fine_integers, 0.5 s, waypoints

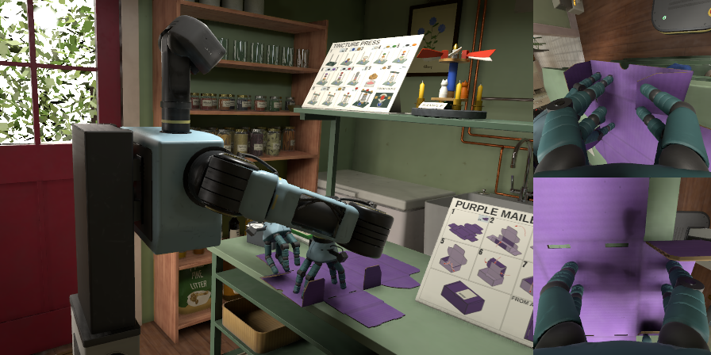R 443 -53 15, 0 0 -100, -100 -2 0, 112, tips 18 -66 131, 19 66 131, -19 66 131, -19 -66 131. L 383 31 56, 1 -59 -81, -1 81 -59, 46, tips 18 31 131, 19 -31 131, -19 -30 131, -19 29 132. Base. Camera -263 -915 518, 51 84 -18, 86 -51 4
44298,-5347,1499,22396,-21988,55,11170,1844,-6608,13080,1857,6610,13118,-1857,6611,13111,-1857,-6601,13113,38308,3089,5634,-199,29825,-9778,4560,1849,3127,13133,1857,-3053,13097,-1857,-3026,13119,-1857,2898,13153,0,0,0

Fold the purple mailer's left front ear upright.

44243,-5321,1157,22362,-22030,59,11170,1865,-6526,13189,1857,6449,13168,-1857,6351,13191,-1857,-6438,13091,38366,2422,3919,-311,30039,-8896,4557,1849,3159,13129,1857,-3024,13124,-1857,-3033,13113,-1857,3455,13174,-7,20,0
